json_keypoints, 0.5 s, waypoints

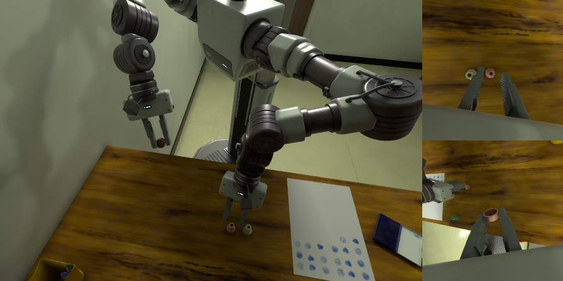R 492 251 213, 9 50 -86, 89 -44 -16, 25. L 419 479 60, 40 24 -88, 52 -85 0, 33. Camera 606 622 671, -39 -52 -76, -82 58 2
{"right": {"points": [480.9, 190.7, 316.2, 471.6, 260.7, 216.6, 511.6, 241.0, 209.2]}, "left": {"points": [371.2, 449.2, 165.5, 433.3, 455.7, 59.6, 405.6, 501.4, 59.7]}}

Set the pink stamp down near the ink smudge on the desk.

{"right": {"points": [464.4, 189.4, 306.7, 461.3, 255.2, 204.6, 497.8, 253.8, 209.3]}, "left": {"points": [370.8, 449.2, 165.3, 432.9, 455.7, 59.4, 405.2, 501.4, 59.4]}}
